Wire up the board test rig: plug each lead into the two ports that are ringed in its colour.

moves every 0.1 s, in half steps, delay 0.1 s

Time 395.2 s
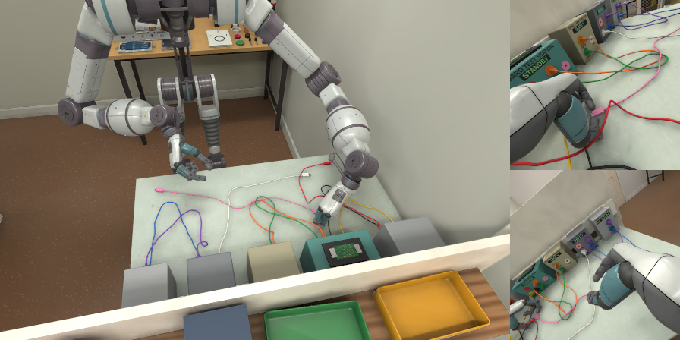C550 R463705418584548475463519409013t521535653i523582655m509554593e323703495 L571737394488599507552500585006t524461633i526424635m509446592e578673521

Lt500498500i501505500
Lt500497500i501505500
Lt500500501i500500501
Lt500498499i500502499
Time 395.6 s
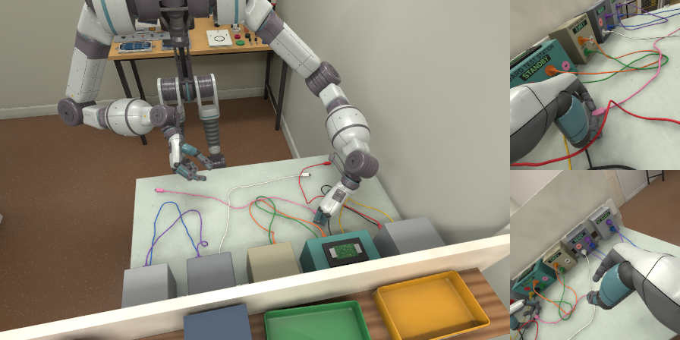C550 R463705418584548475463519409013t521535653i523582655m509554593e323703495 L571737394488599507552500585002t524459633i527428635m509446592e578673521

Lt501495498i501505497m500500497
Lt501493498i501507497m500501496
hold
Lt501494498m500500496
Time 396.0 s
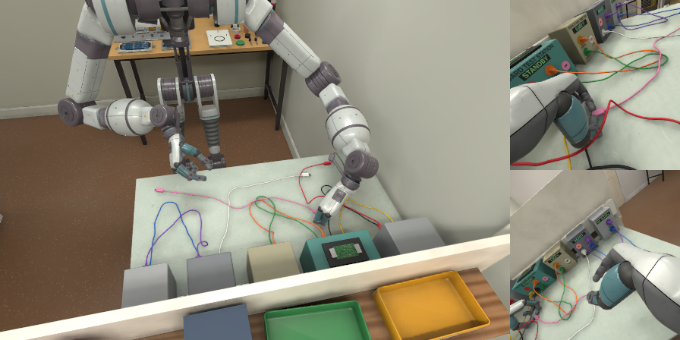C550 R463705418584548475463519409013t521535653i523582655m509554593e323703495 L571737394488599507552500585001t524458632i527429635m509446590e578673521

Lt501494498m500500496
Li501507497m500500496
Lm500500496
R501502496t500502500i500498500
